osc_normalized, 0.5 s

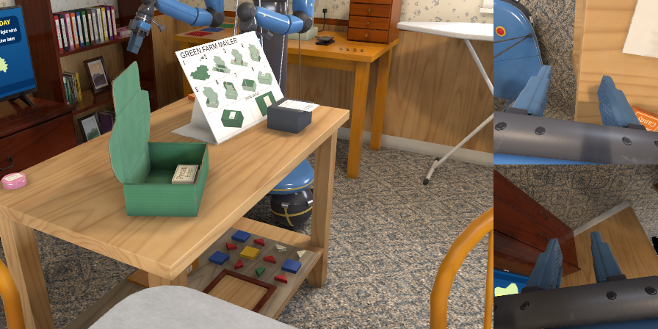R 406 -452 900, 38 -25 -89, 60 80 4, 38. L 404 72 849, 10 10 -99, 95 -29 7, 61. Base. Camera 2244 693 1343, -86 -30 -42, -33 95 -1

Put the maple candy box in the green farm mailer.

[0.000, 0.000, 0.000, 0.000, 0.000, 0.000, 0.19, 0.000, 0.000, 0.000, 0.000, 0.000, 0.000, -0.29, -0.031, -0.727, 0.097]
